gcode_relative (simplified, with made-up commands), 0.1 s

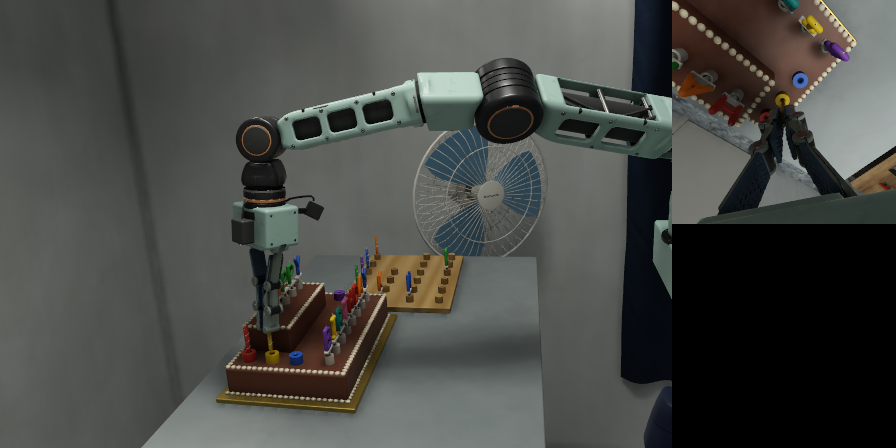R 703 240 131, 6 9 -99, -83 56 0, 5. Base. Camera 302 1108 539, 29 -92 -27, -96 -28 -8

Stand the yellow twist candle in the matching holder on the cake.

G91 G1 X0.1 Y-0.2 Z-1.7 A0.0 B0.0 C0.0 S0.0
